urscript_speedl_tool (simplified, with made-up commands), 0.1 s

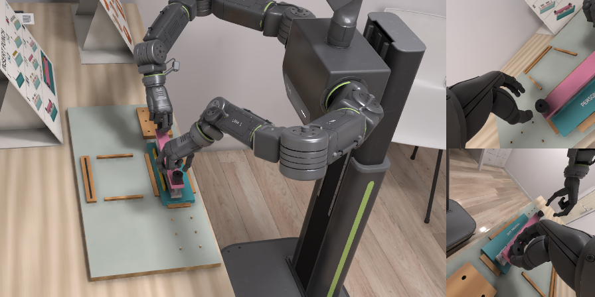R -20 1102 1455, 0 100 0, 42 0 -91, 20, tips 13 21 105, 21 54 106, 6 54 105, -9 36 47, -18 35 43. L 25 1066 1238, 0 100 0, 99 0 15, 37, tips 13 -15 104, 20 -64 105, 5 -64 105, -9 -34 56, -18 -33 50. Base. Camera 1208, 8 62 78, 99 -14 0

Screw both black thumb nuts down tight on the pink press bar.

right: speedl(in_tool([0.001, -0.005, 0.001, 0.00, 0.00, 0.00]), a=5)
right: rq_move(238)
right: set_thumb([0.000, 0.000, 0.000])
right: set_index([0.000, 0.000, 0.000])
right: set_middle([0.000, 0.000, 0.000])
right: set_ring([0.000, 0.000, 0.000])
right: set_little([0.000, 0.000, 0.000])
left: speedl(in_tool([0.023, 0.008, 0.030, 0.01, 0.05, -0.17]), a=5)
left: rq_move(138)
left: set_thumb([0.000, 0.000, 0.000])
left: set_index([0.000, 0.000, 0.000])
left: set_middle([0.000, 0.000, 0.000])
left: set_ring([0.000, 0.000, 0.000])
left: set_little([0.000, 0.000, 0.000])
set_base([0.000, 0.000, 0.00])
